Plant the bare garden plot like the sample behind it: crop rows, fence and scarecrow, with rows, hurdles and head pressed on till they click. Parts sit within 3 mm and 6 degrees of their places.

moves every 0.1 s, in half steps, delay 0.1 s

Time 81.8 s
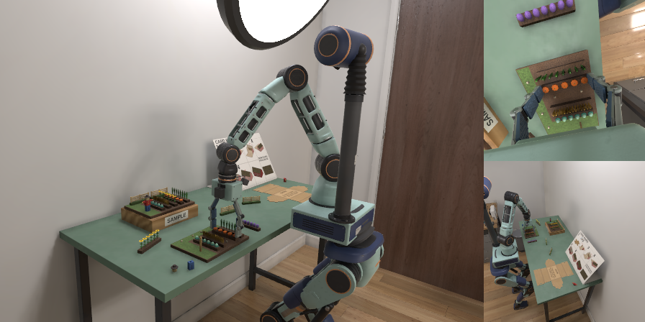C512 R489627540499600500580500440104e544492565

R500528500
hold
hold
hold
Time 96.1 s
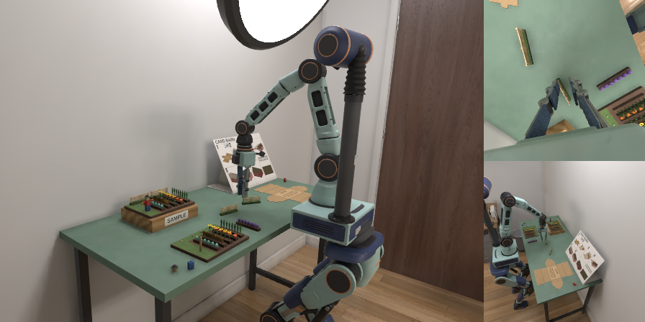C512 R506613611500600499548500412026e566485581

R539502596502514498500
R535506584500514498500
R525508564502510500500
R520510547502508500500
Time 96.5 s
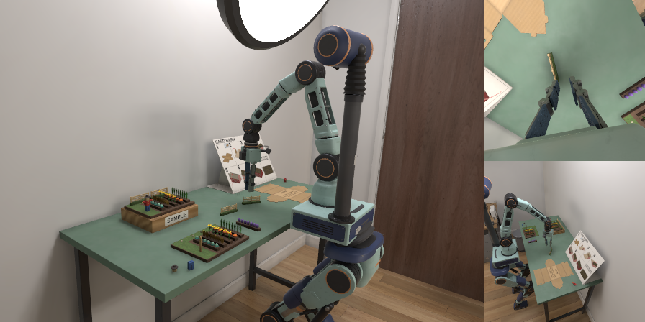C512 R514613631500600499538499408026e565486588

R509514523e484506510
R503520508
R500516500
R500510500
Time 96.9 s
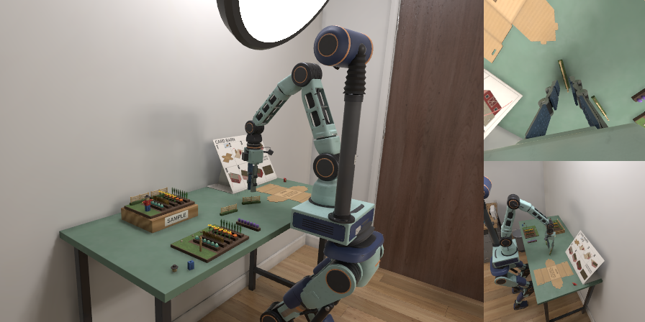C512 R516617638500600500535500406026e562488591

hold
R498502498500502500500
R500500498
hold
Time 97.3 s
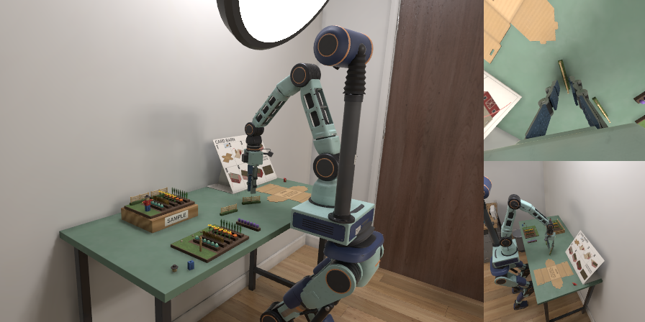C512 R516618638500600500534500406026e561488591

R500502500
R500516502
R502530502
R502536502
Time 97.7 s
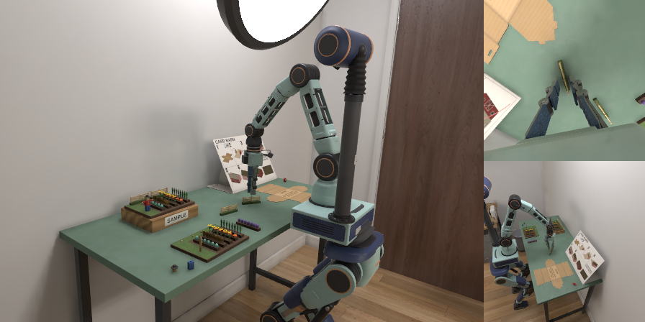C512 R516620638500600500534500406026e561488592

R500536500
R498530500
R500522500
R500512500
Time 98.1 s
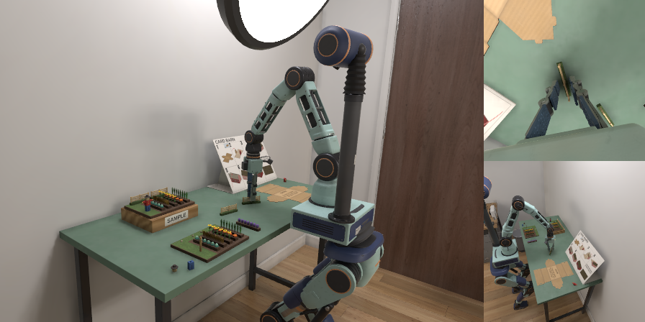C512 R516628638500600500534500406026e557491596

R500506500
R500502500
hold
R500500500500500500474
R500500500
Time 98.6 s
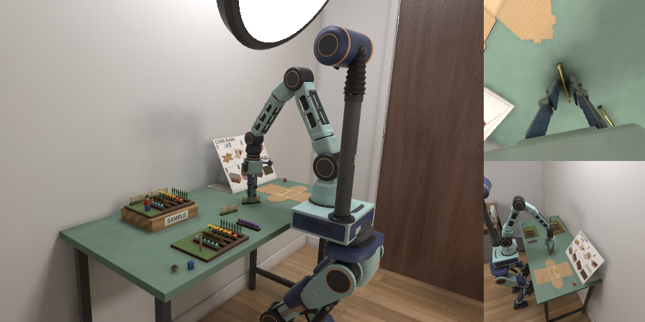C512 R516629638500600500534500406026e556492597

hold
hold
hold
hold
